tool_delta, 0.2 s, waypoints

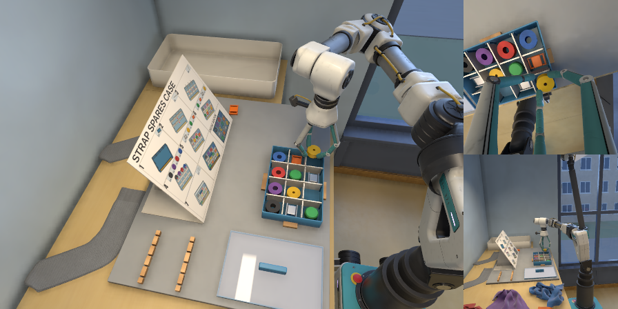R 218 726 573, 0 100 1, 87 0 49, 34, tips 0 -20 198, 23 10 199, -24 10 199. Base. Camera 816, -3 79 61, 100 3 0

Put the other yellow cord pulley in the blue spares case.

R489499509500499500485t500500500i492499498m508499499 B500500500
